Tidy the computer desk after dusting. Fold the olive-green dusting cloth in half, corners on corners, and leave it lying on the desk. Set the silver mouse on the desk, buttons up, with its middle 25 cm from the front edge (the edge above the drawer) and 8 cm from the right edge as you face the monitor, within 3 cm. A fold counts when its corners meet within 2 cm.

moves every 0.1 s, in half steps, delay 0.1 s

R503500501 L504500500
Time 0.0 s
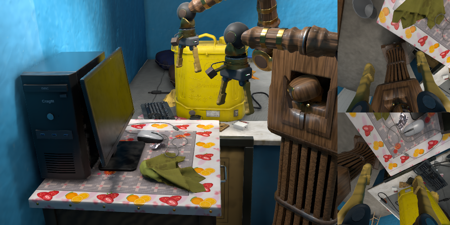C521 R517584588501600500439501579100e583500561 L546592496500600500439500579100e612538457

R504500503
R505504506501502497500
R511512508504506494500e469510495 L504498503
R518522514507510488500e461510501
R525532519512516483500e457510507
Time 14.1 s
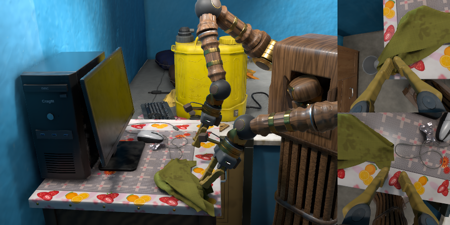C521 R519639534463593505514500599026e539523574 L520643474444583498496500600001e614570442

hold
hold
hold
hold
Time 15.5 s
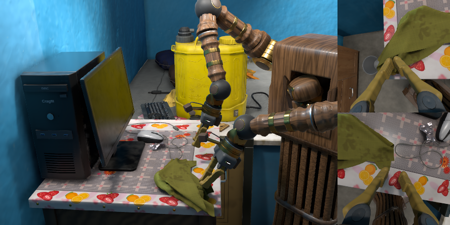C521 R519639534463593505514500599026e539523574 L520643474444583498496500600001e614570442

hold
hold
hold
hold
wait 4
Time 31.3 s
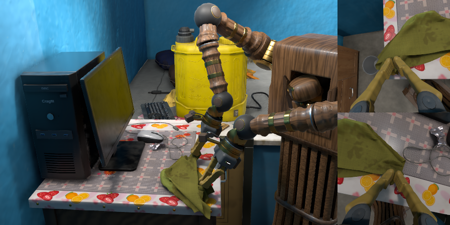C521 R517646529456590504509500600001e537530565 L520643474444583498496500600001e614570442

hold
hold
hold
hold
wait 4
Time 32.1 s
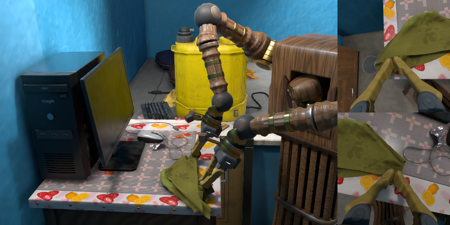C521 R517646529456590504509500600001e537530565 L520643474444583498496500600001e614570442

hold
hold
hold
hold
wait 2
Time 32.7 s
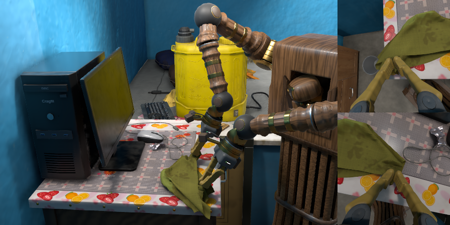C521 R517646529456590504509500600001e537530565 L520643474444583497496500600001e614570442

hold
hold
hold
hold
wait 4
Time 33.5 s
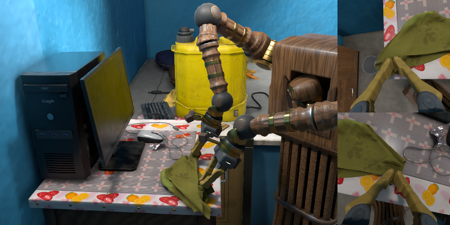C521 R517646529456590504509500600001e537530565 L520643474444583498496500600001e614570442

hold
hold
hold
hold
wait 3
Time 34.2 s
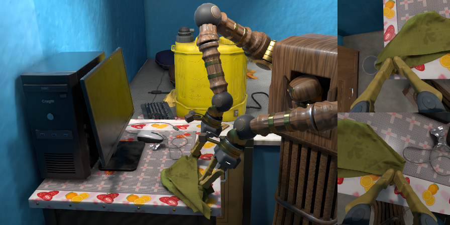C521 R517646529456590504509500600001e537530565 L520643474444583497496500600001e614570442

hold
hold
hold
hold
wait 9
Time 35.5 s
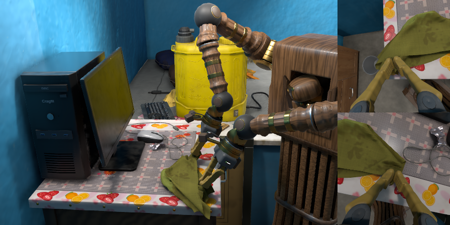C521 R517646529456590504509500600001e537530565 L520643474444583498496500600001e614570442

hold
hold
hold
hold
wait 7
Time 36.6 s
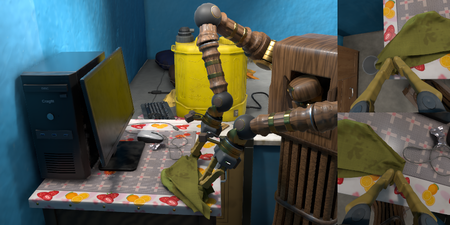C521 R517646529456590504509500600001e537530565 L520643474444583497496500600001e614570442

hold
hold
hold
hold
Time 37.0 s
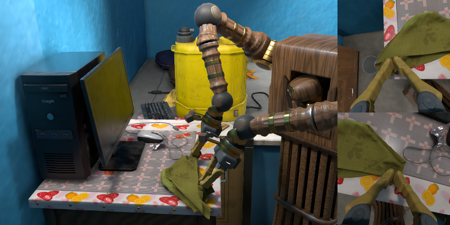C521 R517646529456590504509500600001e537530565 L520643474444583498496500600001e614570442

hold
hold
hold
hold
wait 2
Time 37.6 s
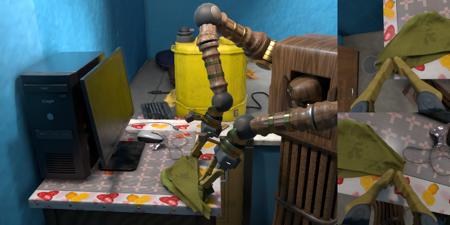C521 R517646529456590504509500600001e537530565 L520643474444583497496500600001e614570442

hold
hold
hold
hold
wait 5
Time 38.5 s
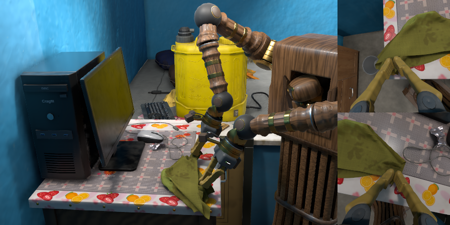C521 R517646529456590504509500600001e537530565 L520643474444583497496500600001e614570442

hold
hold
hold
hold
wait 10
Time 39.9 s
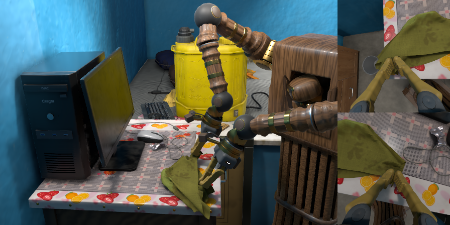C521 R517646529456590504509500600001e537530565 L520643474444583498496500600001e614570442

hold
hold
hold
hold
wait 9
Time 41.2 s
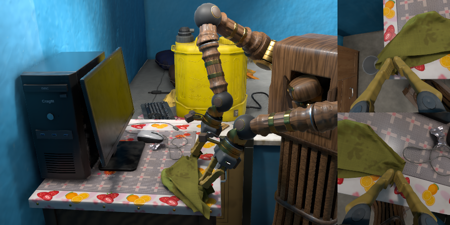C521 R517646529456590504509500600001e537530565 L520643474444583497496500600001e614570442

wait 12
R504496505 L504494505
R514472515499500498500 L509474514500502500500
R523444529500500496500 L514446524
R534412544499500494500 L519418535499504498500e496468506
R543392553499500494500 L522398542e497458508
